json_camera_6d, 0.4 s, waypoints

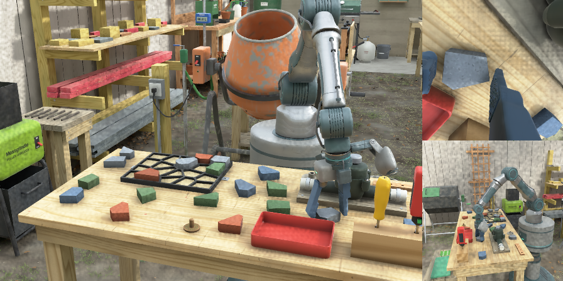R 349 186 1273, 15 93 34, 98 -18 7, 75. Base. Camera 625, -1 -95 -33
{"arm": {"position": [0.349, 0.186, 1.273], "rotation": [-0.128, -0.327, 0.936, 0.980, -0.184, 0.070], "gripper": 0.075}, "base": [0.000, 0.000, 0.000]}

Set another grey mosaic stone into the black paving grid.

{"arm": {"position": [0.348, 0.190, 1.273], "rotation": [-0.122, -0.325, 0.938, 0.980, -0.187, 0.063], "gripper": 0.075}, "base": [0.000, 0.000, 0.000]}
